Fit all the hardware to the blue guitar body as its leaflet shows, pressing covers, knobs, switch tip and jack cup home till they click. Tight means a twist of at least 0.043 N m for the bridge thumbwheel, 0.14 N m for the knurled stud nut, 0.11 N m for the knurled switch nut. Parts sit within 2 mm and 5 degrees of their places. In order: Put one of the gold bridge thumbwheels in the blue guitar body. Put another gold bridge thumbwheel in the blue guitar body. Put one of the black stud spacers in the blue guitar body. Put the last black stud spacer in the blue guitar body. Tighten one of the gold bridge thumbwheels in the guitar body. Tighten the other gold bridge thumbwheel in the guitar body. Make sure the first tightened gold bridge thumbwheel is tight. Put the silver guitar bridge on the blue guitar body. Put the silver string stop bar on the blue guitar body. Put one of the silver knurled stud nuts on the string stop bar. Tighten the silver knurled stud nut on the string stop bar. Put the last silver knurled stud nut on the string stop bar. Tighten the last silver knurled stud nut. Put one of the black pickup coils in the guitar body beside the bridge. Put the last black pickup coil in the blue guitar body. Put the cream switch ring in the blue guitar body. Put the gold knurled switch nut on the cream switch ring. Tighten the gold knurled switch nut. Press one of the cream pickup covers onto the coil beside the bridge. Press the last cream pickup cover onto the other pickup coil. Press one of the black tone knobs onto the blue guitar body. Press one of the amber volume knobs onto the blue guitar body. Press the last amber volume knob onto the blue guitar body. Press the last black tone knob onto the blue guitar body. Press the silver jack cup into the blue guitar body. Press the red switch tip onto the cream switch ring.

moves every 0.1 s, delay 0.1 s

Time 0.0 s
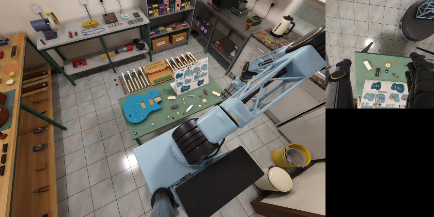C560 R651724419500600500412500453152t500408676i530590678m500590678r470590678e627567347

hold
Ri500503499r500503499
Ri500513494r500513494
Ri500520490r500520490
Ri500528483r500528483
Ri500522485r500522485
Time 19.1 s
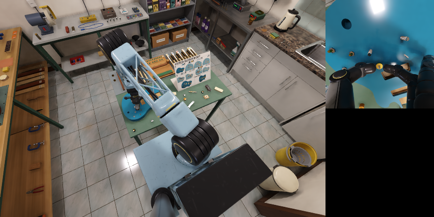C560 R444765413502600504498496600017t500479658i530620661m500519661r470624657e452585376

Ri500505496
hold
R501496500
R501489500i500502498
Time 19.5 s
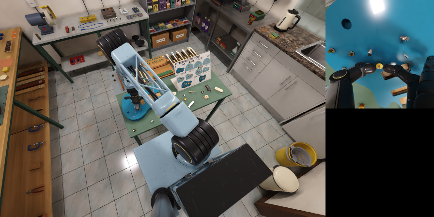C560 R444765413502600504498496600017t500479658i530623659m500519661r470624657e452585376

R506482507500505500500t500499500m500502500
R515478517501511500500
R523480526501524500500i500503497
R527486530500538500500t500499500
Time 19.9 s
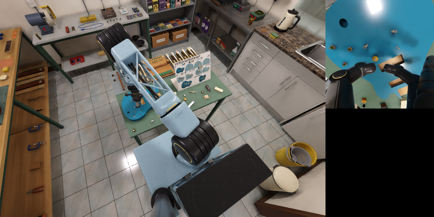C560 R449757419502600505515495599019t500478658i530622659m500521661r470624657e454579376

R525493528500547500500
R521497526500550500500
R519498522500550500500m500500499
R519499522501550500500
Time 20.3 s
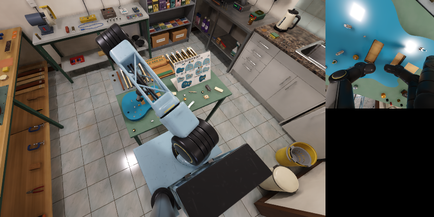C560 R458755429504600502575496566020t500478658i530622659m500521660r470624657e452583375

R519499522501550500500
R519500522501550500500
R520500523500550499500
R522501524500550499500
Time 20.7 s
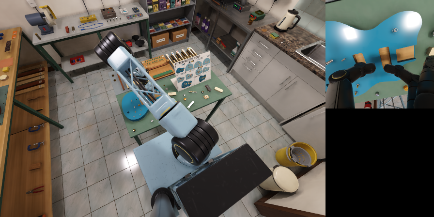C560 R466754438505600499600495501020t500478658i530622659m500521660r470624657e448590375

R527500531500547499500
R536500541501541500500e512525518
R543500549501528500500e522526526
R547501552500513499500e531525531
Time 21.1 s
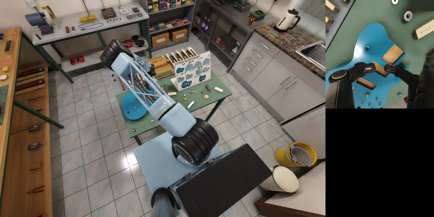C560 R480754454504600496584494446020t500478658i530622659m500521660r470624657e451601381

R548500555e537525533
R549500555e540526532
R546507551501499500500
R539518543
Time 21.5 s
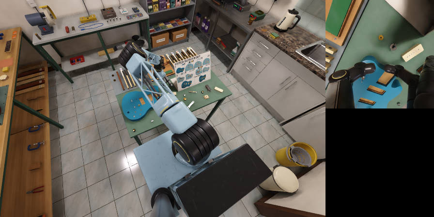C560 R499755476505600495583493444020t500478658i530622659m500521660r470624657e467612394

R526531529
R512541513
R502540503
R498529500i500502498
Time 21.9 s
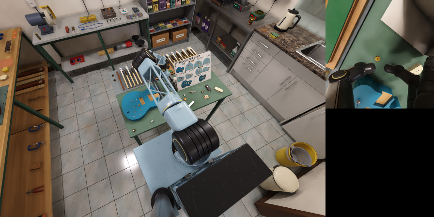C560 R506769483505600495583493444020t500478658i530623658m500521660r470624657e477628400

R499515500
R500506500501500500500i500503498
R499502500i500503497
hold
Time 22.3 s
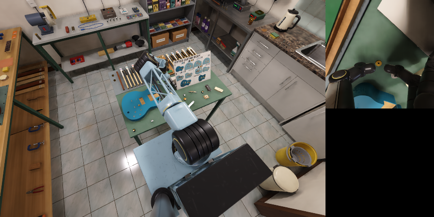C560 R505773483506600496582493444020t500478658i530625656m500521660r470624657e478631400

Ri500500499
R501501500i500499500
R501503502500499501500i500499501
R500505502
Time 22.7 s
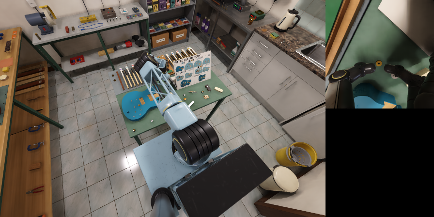C560 R505774484506600496583493444020t500478658i530627654m500521660r470624657e478631400

R500505502
R500505500i500498502
R500500500500500500500i500496504
hold
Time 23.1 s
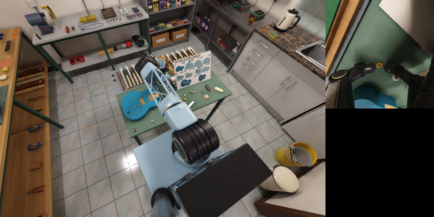C560 R506775484506600496582492444020t500478658i530628654m500521660r470624657e478633400

Ri500495505
Ri500495504
Ri500495504
hold
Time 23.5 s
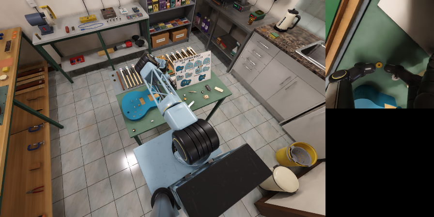C560 R505775484506600496582492444020t500478658i530624658m500521660r470624657e478633400

hold
R499500501501499501500t500498500i500497503m500502500
R498500502501500502500i500496503
R497500503501501502500i500497503
R498502502i500499501
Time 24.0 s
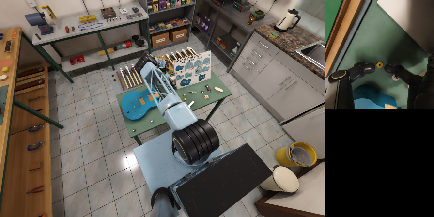C560 R505775484505600496582494444023t500476658i530622659m500522660r470624657e479632400

R499503501i500503498
R500504500i500503497
R500503500i500502498
R500503499
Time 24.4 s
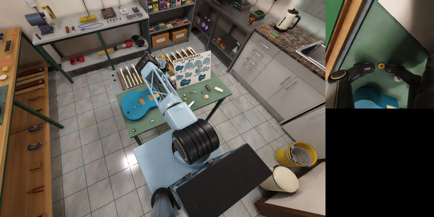C560 R504776485504600497582495443023t500476658i530623658m500523660r470624657e480633400

R500502500i500504496
R500502500
R500502500
R500502500
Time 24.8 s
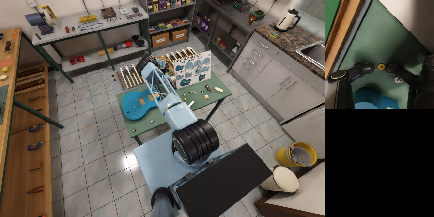C560 R504777485504600497582495443023t500476658i530622660m500523660r470624657e480634400

R500503500
R500500500
Rt500499501
Rt500498501
Rt500499501
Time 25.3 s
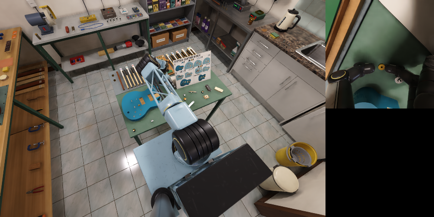C560 R504777485504600497582495443023t500476658i530622660m500523660r470624657e480634401

hold
Rt500499501
Rt500503500i500503497m500497500
Rt500505500m500495500
hold
Rt500504500m500495500
Rt500503500m500495500
